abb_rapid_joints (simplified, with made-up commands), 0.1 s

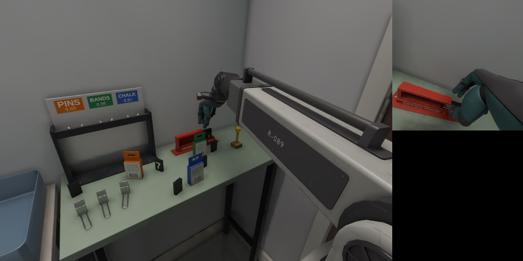R joints 19 95 64 10 -55 -4, 691 -168 106, 9 10 -99, 96 -26 6, 26, tips 15 26 122, 24 68 123, 7 68 123, -8 29 73, -18 32 65. Torso joints 573. Base. Camera 84 252 424, 76 -48 -43, -54 -84 -1
MoveAbsJ [18.7,94.6,64.3,9.6,-54.8,-4.0], v10, fine, tool0;
g_MoveTo 26.3;
Set_thumb [15.0,26.5,121.6];
Set_index [23.6,67.9,123.3];
Set_middle [6.6,67.6,122.6];
Set_ring [-8.5,29.4,73.2];
Set_little [-18.4,31.5,65.0];
Set_torso [572.5];
Set_base [0.0,0.0,0.0];

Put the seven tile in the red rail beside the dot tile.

MoveAbsJ [10.6,96.0,37.5,-5.8,-56.4,17.9], v1500, fine, tool0;
Set_thumb [15.3,26.3,121.6];
Set_index [23.6,68.3,122.8];
Set_middle [6.6,67.5,122.6];
Set_ring [-8.4,30.4,76.2];
Set_little [-18.2,32.3,66.5];
